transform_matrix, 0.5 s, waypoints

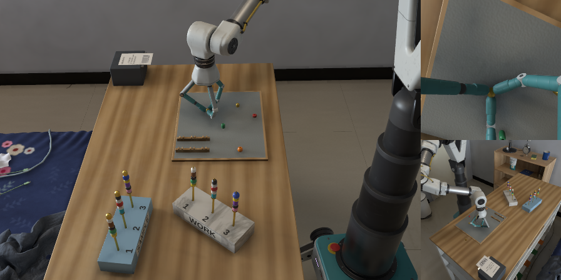R 485 -335 795, -1 0 -100, -97 26 1, 8, tips 0 -9 167, 9 5 167, -9 6 167. Base. Camera 552 836 1729, -4 -75 -66, -100 9 -4
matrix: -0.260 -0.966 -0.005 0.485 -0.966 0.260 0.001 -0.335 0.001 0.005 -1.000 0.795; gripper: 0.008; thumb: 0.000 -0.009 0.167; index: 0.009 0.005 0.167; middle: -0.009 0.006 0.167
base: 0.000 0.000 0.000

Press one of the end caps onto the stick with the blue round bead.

matrix: -0.259 -0.966 -0.006 0.474 -0.966 0.259 0.000 -0.141 0.001 0.006 -1.000 0.871; gripper: 0.000; thumb: 0.000 -0.007 0.165; index: 0.006 0.003 0.165; middle: -0.006 0.004 0.165
